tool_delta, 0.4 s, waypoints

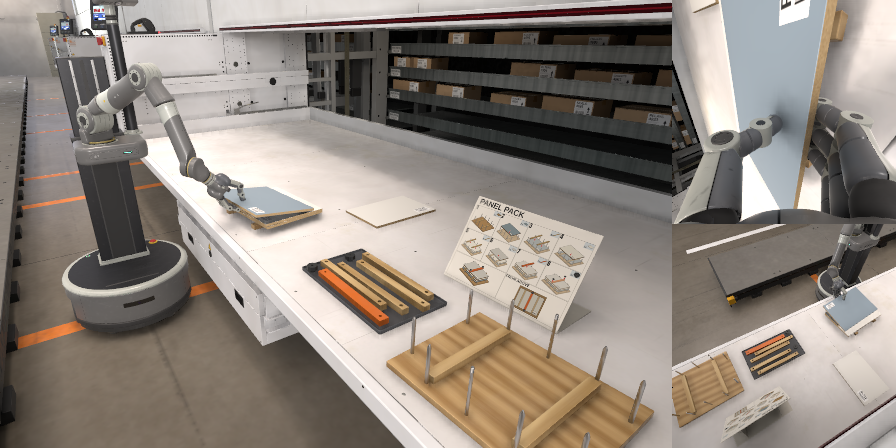R -446 690 1895, 55 70 45, -55 71 -44, 11, tips 0 -14 173, 30 20 177, 0 21 177, -30 21 177. Base. Camera 1342, -1 39 92, 100 1 0

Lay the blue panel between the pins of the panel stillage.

R499461473499500500489t500512495i500490497m500489497r500489497 B500500500
